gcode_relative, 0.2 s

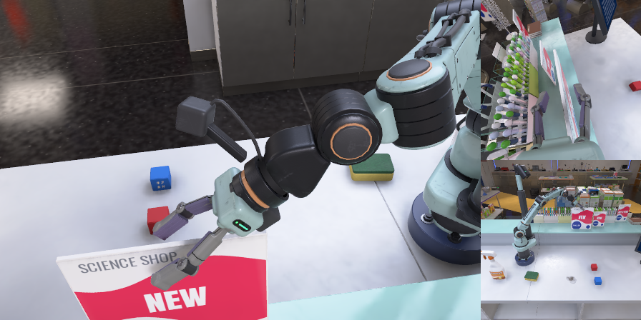R 185 553 391, 56 56 -62, 71 -71 0, 46. Camera -35 697 721, 49 -57 -66, -79 -61 -5

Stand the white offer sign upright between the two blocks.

G91 G1 X2.6 Y2.2 Z-5.4 A0.0 B0.0 C0.0 S6.1
